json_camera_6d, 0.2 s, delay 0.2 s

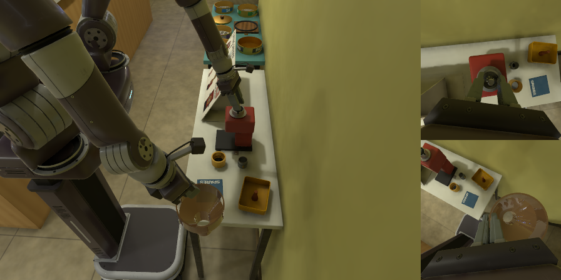R -44 113 595, 39 42 82, 55 61 -57, 6. L 109 -139 1015, 38 73 57, -36 69 -63, 32. Base. Camera 862, -3 -68 -73
{"right": {"position": [-0.044, 0.113, 0.595], "rotation": [0.738, -0.675, -0.004, 0.552, 0.606, -0.572], "gripper": 0.006}, "left": {"position": [0.109, -0.139, 1.015], "rotation": [0.849, -0.035, -0.528, -0.364, 0.686, -0.630], "gripper": 0.032}, "base": [0.000, 0.000, 0.000]}

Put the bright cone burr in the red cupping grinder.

{"right": {"position": [-0.044, 0.113, 0.595], "rotation": [0.737, -0.676, -0.004, 0.552, 0.606, -0.573], "gripper": 0.000}, "left": {"position": [0.108, -0.149, 1.004], "rotation": [0.844, -0.026, -0.535, -0.376, 0.683, -0.627], "gripper": 0.032}, "base": [0.000, 0.000, 0.000]}
